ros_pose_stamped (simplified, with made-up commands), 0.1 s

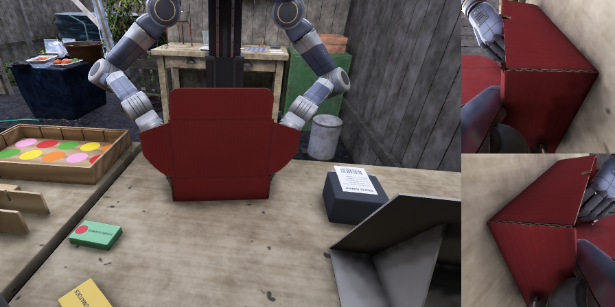R 493 -148 24, 68 -3 -73, -3 100 -7, 4, tips 10 38 122, 18 57 124, 3 57 125, -13 57 121, -27 57 109. L 492 91 30, 69 -4 -72, -2 100 -8, 6, tips 11 -37 122, 20 -57 123, 4 -58 124, -12 -59 121, -28 -60 109. Base. Camera 1078 -41 445, -87 6 -49, 5 100 2
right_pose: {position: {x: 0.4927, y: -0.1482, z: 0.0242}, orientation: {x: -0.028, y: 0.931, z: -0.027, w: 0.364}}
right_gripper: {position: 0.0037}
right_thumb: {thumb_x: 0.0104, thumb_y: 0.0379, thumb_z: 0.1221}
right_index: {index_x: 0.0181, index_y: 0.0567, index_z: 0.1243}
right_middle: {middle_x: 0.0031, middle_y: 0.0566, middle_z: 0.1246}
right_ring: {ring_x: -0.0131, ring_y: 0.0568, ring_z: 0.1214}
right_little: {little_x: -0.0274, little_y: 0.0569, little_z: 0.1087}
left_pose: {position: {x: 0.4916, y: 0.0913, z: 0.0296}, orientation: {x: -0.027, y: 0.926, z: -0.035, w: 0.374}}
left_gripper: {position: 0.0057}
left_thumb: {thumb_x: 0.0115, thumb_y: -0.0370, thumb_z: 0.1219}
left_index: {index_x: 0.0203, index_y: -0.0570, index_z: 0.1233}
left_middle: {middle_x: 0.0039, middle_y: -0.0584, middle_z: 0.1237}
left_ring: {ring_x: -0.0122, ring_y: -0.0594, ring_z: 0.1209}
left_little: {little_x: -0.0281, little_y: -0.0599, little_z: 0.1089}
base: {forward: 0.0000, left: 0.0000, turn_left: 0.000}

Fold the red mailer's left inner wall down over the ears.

right_pose: {position: {x: 0.4926, y: -0.1465, z: 0.0209}, orientation: {x: -0.038, y: 0.926, z: -0.021, w: 0.375}}
right_gripper: {position: 0.0004}
right_thumb: {thumb_x: 0.0130, thumb_y: 0.0698, thumb_z: 0.1045}
right_index: {index_x: 0.0194, index_y: 0.0389, index_z: 0.1164}
right_middle: {middle_x: 0.0042, middle_y: 0.0492, middle_z: 0.1214}
right_ring: {ring_x: -0.0131, ring_y: 0.0564, ring_z: 0.1213}
right_little: {little_x: -0.0275, little_y: 0.0569, little_z: 0.1087}
left_pose: {position: {x: 0.4911, y: 0.0888, z: 0.0029}, orientation: {x: -0.022, y: 0.926, z: -0.025, w: 0.375}}
left_gripper: {position: 0.0002}
left_thumb: {thumb_x: 0.0165, thumb_y: -0.0470, thumb_z: 0.1189}
left_index: {index_x: 0.0203, index_y: -0.0550, index_z: 0.1233}
left_middle: {middle_x: 0.0038, middle_y: -0.0574, middle_z: 0.1237}
left_ring: {ring_x: -0.0122, ring_y: -0.0575, ring_z: 0.1208}
left_little: {little_x: -0.0276, little_y: -0.0582, little_z: 0.1084}
base: {forward: -0.0001, left: 0.0000, turn_left: 0.000}
